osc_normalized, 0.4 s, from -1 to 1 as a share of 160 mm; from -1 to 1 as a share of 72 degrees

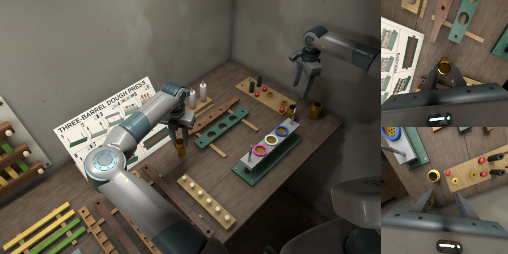R 762 -344 138, 0 0 -100, 100 -7 0, 73. L 663 239 118, 0 0 -100, -56 -83 0, 37. Base. Camera -39 345 997, 65 -14 -75, -28 -96 -6

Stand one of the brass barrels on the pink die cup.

[0.000, 0.000, 0.000, 0.000, 0.000, 0.000, -0.14, -0.236, -0.535, 0.293, 0.000, 0.000, 0.000, 0.57, 0.000, 0.000, 0.000]
